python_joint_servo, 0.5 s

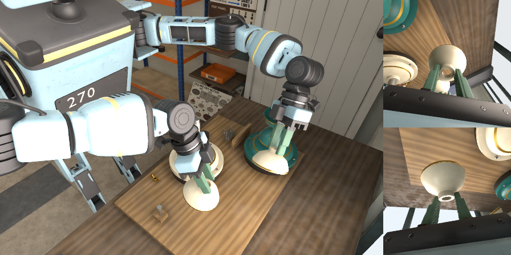R joints 121 16 -108 93 -99 63 57, 554 -15 1009, 37 13 -92, -40 92 -4, 32. L joints 113 28 -97 55 121 -74 71, 646 175 1040, 5 -48 -88, 73 -58 36, 32. Torso joints 468. Base. Camera 773 -351 1529, -48 60 -65, 78 62 -1
right.servo_j([2.121, 0.287, -1.889, 1.625, -1.728, 1.096, 0.992])
right.gripper.move(0.032)
left.servo_j([1.970, 0.496, -1.691, 0.963, 2.109, -1.283, 1.231])
left.gripper.move(0.032)
torso.move(0.468)
base.move(0.000, 0.000, 0.000)

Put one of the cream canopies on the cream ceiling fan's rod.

right.servo_j([2.061, 0.438, -1.578, 1.743, -1.340, 1.019, -0.069])
right.gripper.move(0.000)
left.servo_j([1.884, 0.766, -1.343, 1.150, 2.358, -1.297, 0.484])
left.gripper.move(0.000)
torso.move(0.467)
